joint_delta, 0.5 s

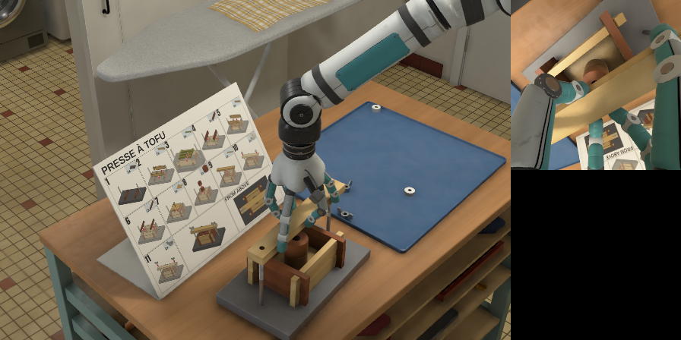R joints -35 51 77 0 52 38, 586 371 172, 0 0 -100, 100 -5 0, 34, tips 0 -27 146, 90 -29 145, 14 19 146, -14 20 146, -90 -30 145. Torso joints 888. Base. Camera 15 1333 1086, 46 -67 -59, -82 -57 -1

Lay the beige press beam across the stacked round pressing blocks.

R500507492500502495485t500519491i499501500m503485495r496487496l500501500 B500500500
